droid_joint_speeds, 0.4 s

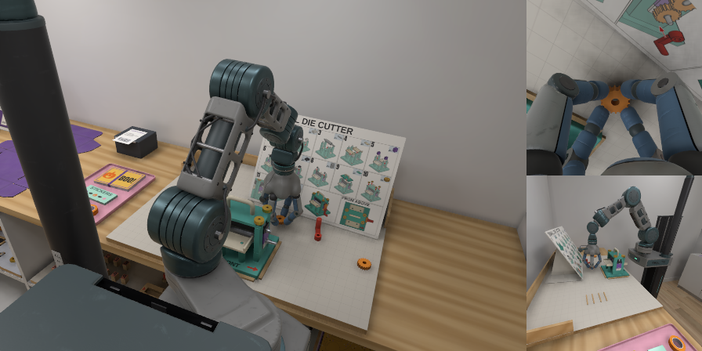R joints -58 65 33 105 0 43 94, 539 90 45, 0 0 -100, -19 -98 0, 28, tips 0 -22 157, 24 0 157, 0 25 158, -23 0 157. Torso joints 579. Base. Camera -286 -153 711, 80 29 -52, 37 -93 5

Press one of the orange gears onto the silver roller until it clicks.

[0.01, -0.02, -0.14, -0.01, 0.00, 0.15, 0.00, 0.92, 0.000, 0.000, 0.000, 0.000, 0.000, 0.000, 0.000, 0.000, 0.000, 0.000, 0.000, 0.000, 0.000, 0.000, 0.000, 0.000]
